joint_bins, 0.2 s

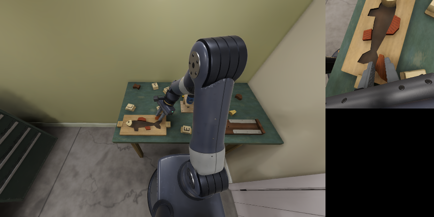R joints -11 35 103 -145 -55 -134, 393 172 60, -21 43 -88, 86 51 5, 24. Torso joints 517. Base. Camera 14 153 673, 58 -1 -81, -1 -100 0

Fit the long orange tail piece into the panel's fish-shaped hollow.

125 132 132 128 127 124 26 128 128 128 128
